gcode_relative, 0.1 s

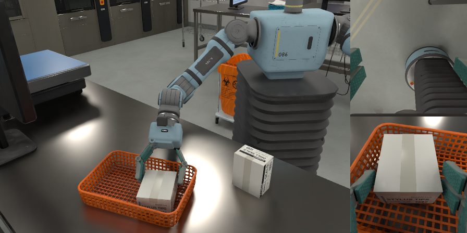R 568 -494 45, 82 -15 -55, -18 -98 0, 91. L 552 212 0, 0 0 -100, 0 -100 0, 120. Camera 1148 -455 529, -88 1 -47, 3 100 -3

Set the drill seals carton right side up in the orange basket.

T1 G91 G1 X-1.1 Y4.5 Z16.3 A0.2 B0.4 C1.9 S90.8
